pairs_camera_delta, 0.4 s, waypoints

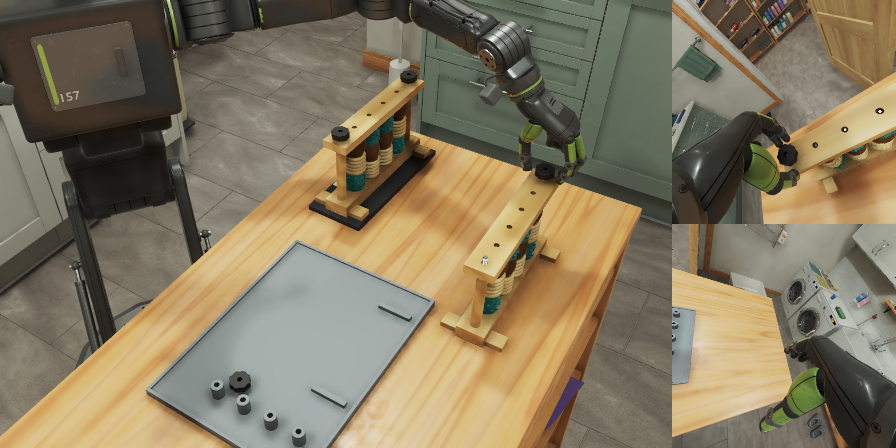R -428 52 857, 2 75 66, 34 62 -71, 96, tips 15 -12 123, 21 106 124, 4 106 125, -13 107 122, -28 104 102. L 352 -92 1238, 2 75 66, -87 -31 37, 43, tips 15 -18 124, 23 -76 126, 6 -76 125, -10 -41 62, -21 -39 56. Base. Camera 938, -2 -75 -66

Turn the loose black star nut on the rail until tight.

R: position x=+0 y=+0 z=+0 | L: position x=+1 y=-1 z=+0 rotation rx=-0.9 ry=-32.7 rz=-28.6 grip=+1 thumb thumb_x=+0 thumb_y=+0 thumb_z=+0 index index_x=+0 index_y=-1 index_z=+0 middle middle_x=+0 middle_y=+0 middle_z=+0 ring ring_x=+0 ring_y=+0 ring_z=+4 little little_x=+0 little_y=+1 little_z=+3
